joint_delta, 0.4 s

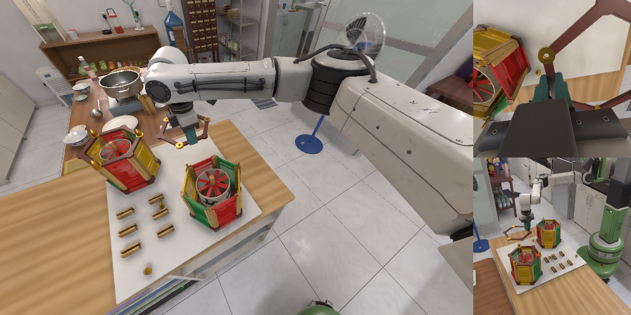R joints 28 86 -92 91 85 -88 -29, 918 102 1025, 1 0 -100, 100 2 1, 13. Torso joints 489. Base. Camera 508 158 1404, 54 -31 -78, -49 -87 0

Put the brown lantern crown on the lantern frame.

R596516520759524468661487 T501 B500500500
